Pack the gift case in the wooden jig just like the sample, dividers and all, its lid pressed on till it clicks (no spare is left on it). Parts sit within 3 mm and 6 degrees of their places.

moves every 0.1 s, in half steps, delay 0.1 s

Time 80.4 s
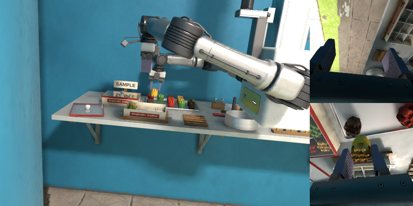C514 R502575620491600500600509495039e585529644 L493534518500600500504500600094e519498441

R449500394500500506500e430496476
R449502394500500508500e429502471
R451498394500500508500e428500467
R451498396500500506500e426498460
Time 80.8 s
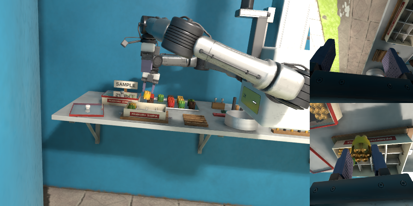C514 R492575598486599501599514495039e570528638 L493534518500600500504500600094e519499441

R451498396500500506500e425498456
R451500396500500508500e426500452
R451500396500500508500e428502448
R454500401500500508500e429502442
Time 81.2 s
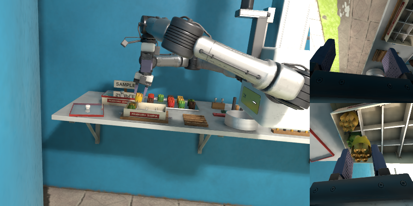C514 R482574577481598501598519495039e554528628 L493534518500600500504500600094e519498441

R465506425e449502454
R478514452
R491512481
hold
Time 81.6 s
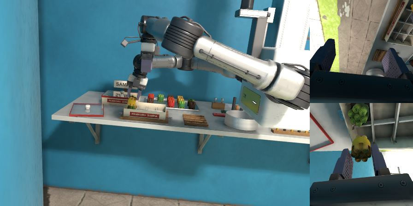C514 R476576565480598501598521495039e546529620 L493534518500600500504500600094e519499441

hold
hold
hold
R498522499
R498544499
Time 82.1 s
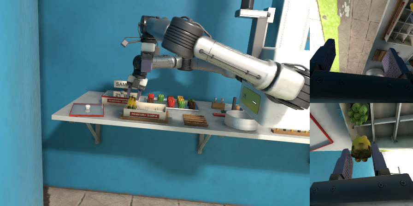C514 R476578566479598501598521495039e546530620 L493534518500600500504500600094e519499441

R501554498
R501550498
R500542500
R500532500
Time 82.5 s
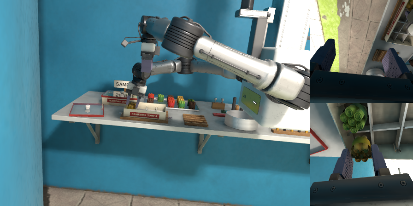C514 R476588565479598501598521495039e546535620 L493534518500600500504500600094e519499441

R500516500
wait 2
R500500500
R500500500500498500513
hold
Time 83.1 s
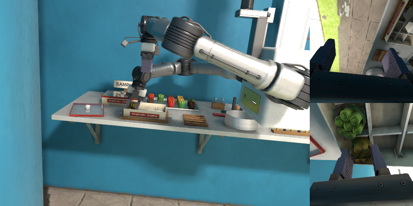C514 R476590565479598501598521495039e546536620 L493534518500600500504500600094e519499441

hold
hold
hold
hold
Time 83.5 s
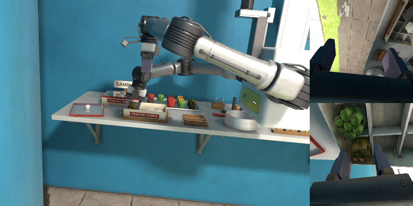C514 R476590565479598501598521496052e546536620 L493534518500600500504500600094e519499441

hold
R491498502
R483496501
R481496501
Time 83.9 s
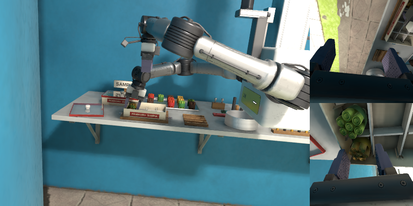C514 R475590566479598501598521496052e545536619 L493534518500600500504500600094e519499441

R485496500
R494488500
R501478502
R514470517e514480517
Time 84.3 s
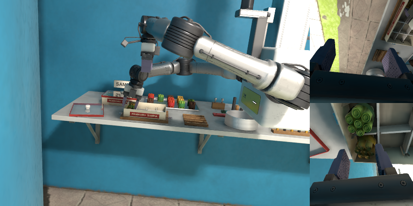C514 R473587566479598501598521496052e544535618 L493534518500600500504500600094e519499441

R528470533499500498500e528480531
R550482556499502496500e549486547
R567496571500500494500e566494559
R575502580500500494500
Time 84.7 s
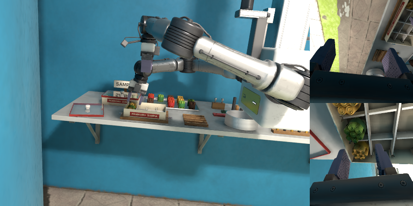C514 R482583576481598501598519495052e554532627 L493534518500600500504500600094e519498441

R574504582500500494500
R574502582500500494500
R574502582500500492500
R575504580500500492500
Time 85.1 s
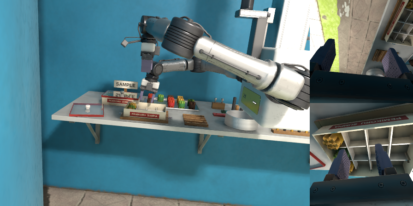C514 R498584593486599500599514495052e571532638 L493534518500600500504500600094e519499441

R573502579500500494500
R573502579500500494500
R574502582500500494500
R574502582500500494500
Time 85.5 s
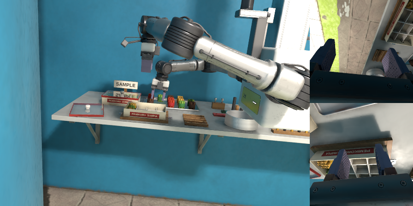C514 R513584609490600500599510495052e590531645 L493534518500600500504500600094e519499441

R572502581500500494500
R573502579500500494500
R573502579500500494500
R574502582502500494500
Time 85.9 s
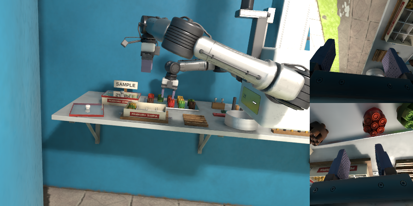C514 R528585626494600500600506496052e609530648 L493534518500600500504500600094e519499441

R573502579500500494500
R573502579500500494500
R568502576500500494500e568498495 Le500498500
R554502559
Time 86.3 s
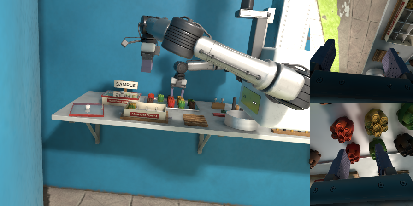C514 R543585642498600500600502496052e625528647 L493534518500600500504500600094e519499441

R536502540501500498500
R519502520
R507500506501502498500
hold
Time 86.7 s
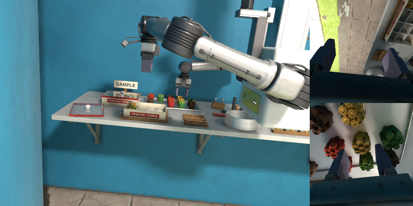C514 R548585647499600500600501495052e630528647 L493534518500600500504500600094e519498441

R498500499
hold
R498512499
R498524499
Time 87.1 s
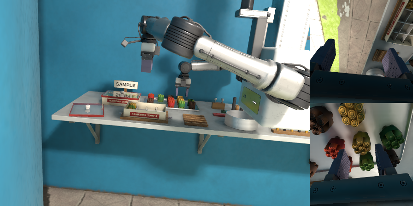C514 R548586647500600500600500495052e629528647 L493534518500600500504500600094e519498441

R500528500
R500526500
R500516500
hold
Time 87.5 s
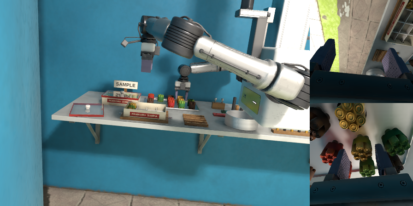C514 R548591647500600500600500495052e628528647 L493534518500600500504500600094e519498441

hold
R502500501500500500486
hold
R500500500
hold
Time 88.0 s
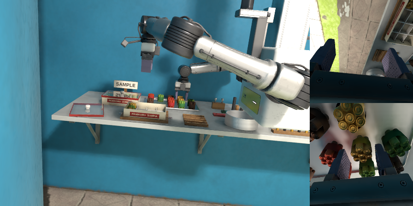C514 R548591647500600500600500495049e628528647 L493534518500600500504500600094e519498441

hold
hold
R500496500500500500496
R500476500
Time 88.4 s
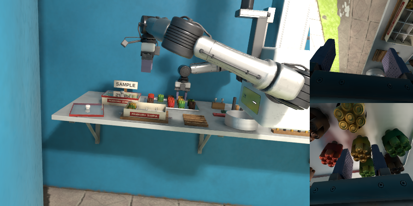C514 R548591647500600500600500495039e628528647 L493534518500600500504500600094e519498441

R499450498
R493426490501500496496
R483416472500500492508
R463442441499498489500
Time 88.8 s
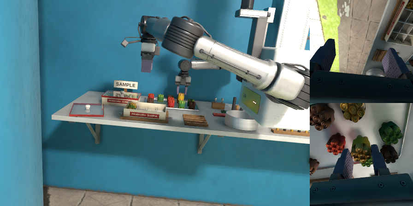C514 R547578645502600500600498495038e627527647 L493534518500600500504500600094e519498441

R447476416499500489500
R438498403499500489500
R438500399498500491500
R439500401498500491500
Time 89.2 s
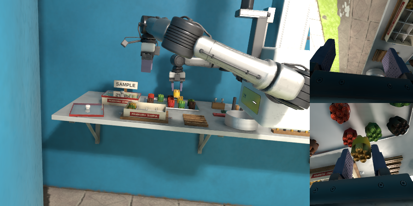C514 R535575626510600500599490495039e609528648 L493534518500600500504500600094e519498441

R439500401500500492500
R439500401500500492500e390502483
R439498401498500491500e389498474
R438498403498500491500e390496468
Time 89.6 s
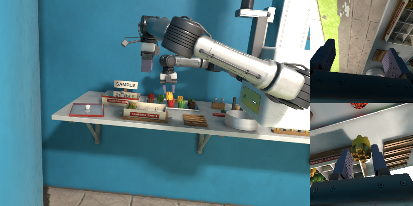C514 R522574606516599500599484495039e587529645 L493534518500600500504500600094e519498441

R443500411498500491500
R456506429500500494500
R472514454
R489512480
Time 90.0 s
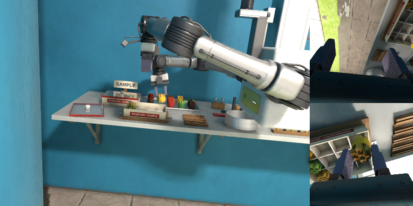C514 R513576591521598499598479495039e571530638 L493534518500600500504500600094e519498441

hold
hold
R500500500
R498504499
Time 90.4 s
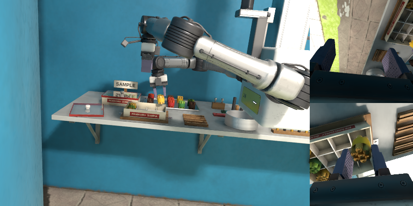C514 R513576590520598499598480495039e570530638 L493534518500600500504500600094e519498441

R500524500
R500544500
R500554500
R500550500
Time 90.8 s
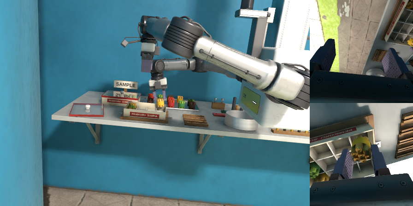C514 R513584590521598499598479495039e570533638 L493534518500600500504500600094e519498441

R500540500
R500530500
R500518500
hold
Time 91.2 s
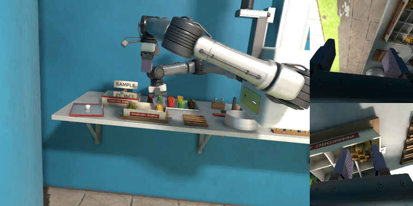C514 R513590590521598499598479495039e569535637 L493534518500600500504500600094e519498441

hold
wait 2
R500500500500500500513
hold
hold
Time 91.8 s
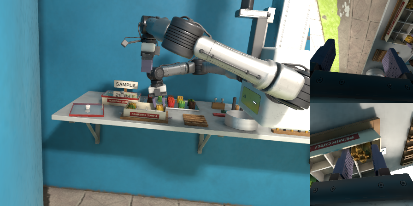C514 R513590590521598499598479495041e569535637 L493534518500600500504500600094e519498441

hold
hold
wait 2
R508498500
R517496499
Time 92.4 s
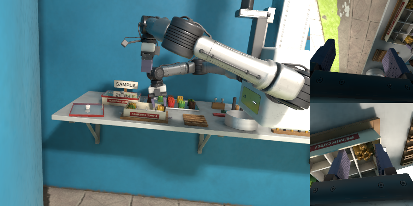C514 R513590590521598499598479495052e570535638 L493534518500600500504500600094e519498441

R519496499
R515498500
R508488500
R506478502
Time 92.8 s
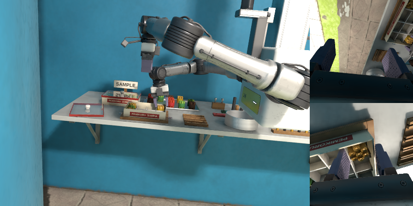C514 R516590590521598499598479495052e572535639 L493534518500600500504500600094e519498441

R513470514499500502500
R524470532500500506500
R542482556499500510500
R556496574501500511500
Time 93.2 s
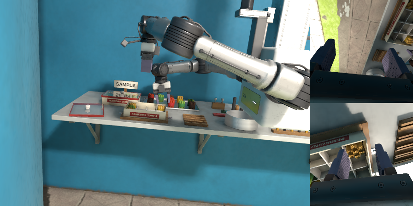C514 R519584594518598499598482495052e581532643 L493534518500600500504500600094e519498441

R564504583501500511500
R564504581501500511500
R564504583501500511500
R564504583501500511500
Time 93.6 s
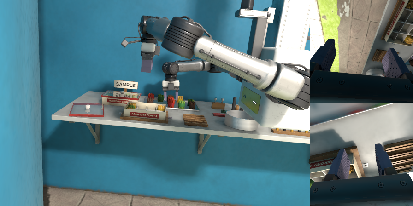C514 R532584611510600500599490495052e604530648 L493534518500600500504500600094e519498441

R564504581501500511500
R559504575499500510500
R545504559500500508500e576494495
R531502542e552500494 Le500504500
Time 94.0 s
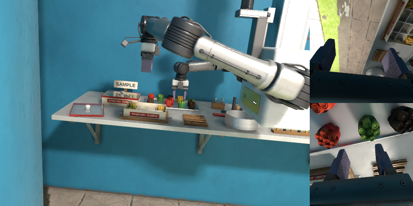C514 R545585627502600500600498495052e624527648 L493534518500600500504500600094e519499441

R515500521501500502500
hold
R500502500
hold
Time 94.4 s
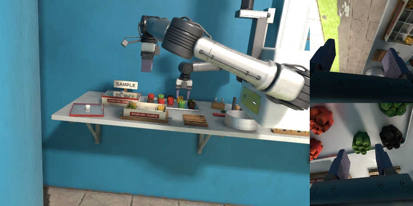C514 R548585631500600500600500495052e627527647 L493534518500600500504500600094e519499441

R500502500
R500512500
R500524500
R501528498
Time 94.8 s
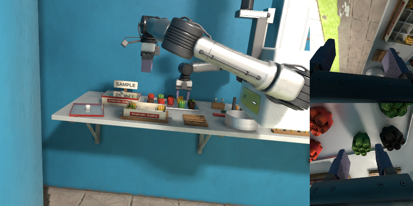C514 R548588631500600500600500495052e627527647 L493534518500600500504500600094e519499441

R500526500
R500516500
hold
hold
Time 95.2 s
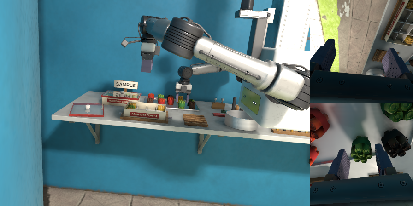C514 R548591631500600500600500495052e626527647 L493534518500600500504500600094e519499441

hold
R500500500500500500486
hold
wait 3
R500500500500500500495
